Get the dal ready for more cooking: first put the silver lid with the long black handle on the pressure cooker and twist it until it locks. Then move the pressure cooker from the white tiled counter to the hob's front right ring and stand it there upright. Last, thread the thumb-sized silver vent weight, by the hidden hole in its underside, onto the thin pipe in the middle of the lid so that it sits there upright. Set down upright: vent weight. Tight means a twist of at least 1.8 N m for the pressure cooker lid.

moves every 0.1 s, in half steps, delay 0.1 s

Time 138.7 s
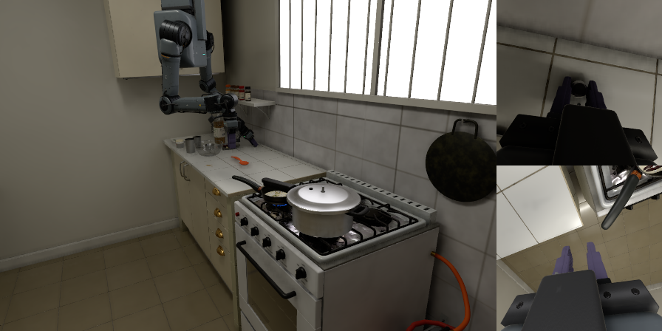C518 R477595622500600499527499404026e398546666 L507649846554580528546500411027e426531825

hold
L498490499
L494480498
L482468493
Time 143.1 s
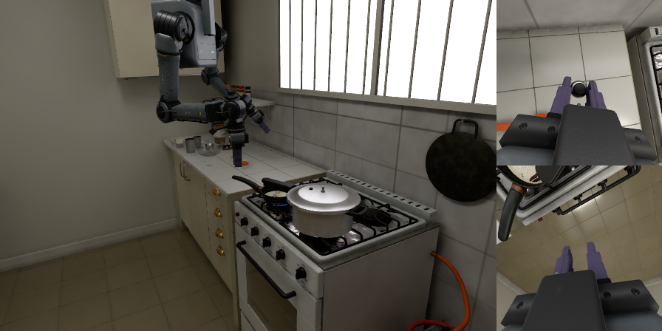C518 R487595546500600499517499401026e412546602 L525596712559580510518500402027e439516770

B532438486
B532437486
B532436486
B533436485
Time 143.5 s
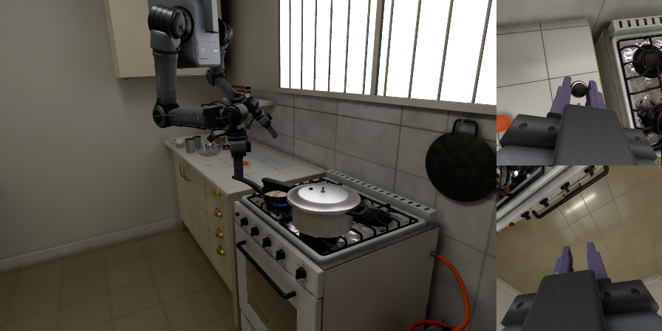C518 R489595513500600499513499401026e417546572 L535596677559580508513500401027e450516739

B534435485
B534435486
B533435486
B532436485
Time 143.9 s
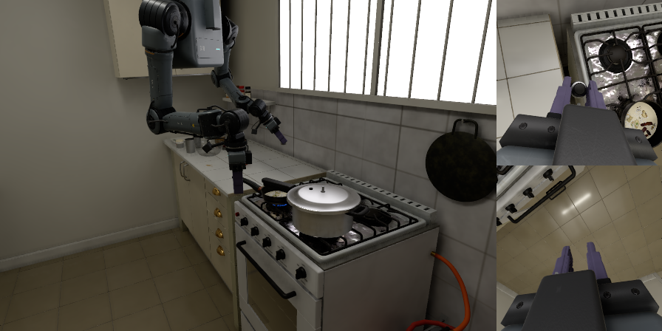C518 R489595478500600499508499400026e420546541 L543596641560580505509500400027e461516706

B532436485
B532437486
B532439487
B531441487
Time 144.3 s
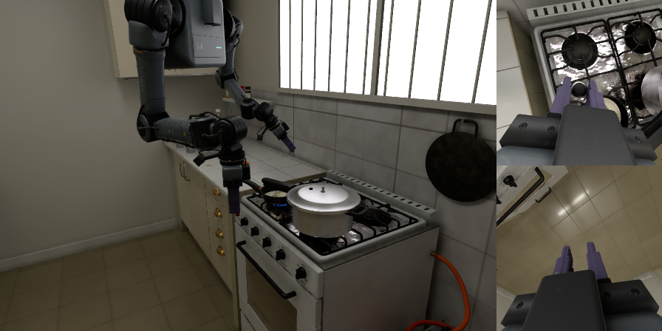C518 R488595445500600499504499400026e422546510 L549596604560580502504500400027e470516674

B529443487
B528445488
B527447488
B526450488
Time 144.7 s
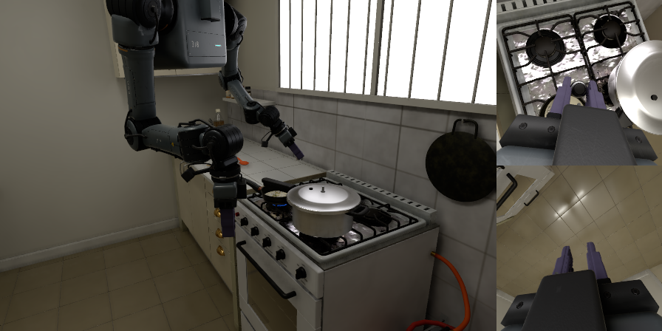C518 R486595415500600499500499400026e422546482 L553596572560580500500500400027e477516644

B525453489
B523455490
B521458491
B520462492
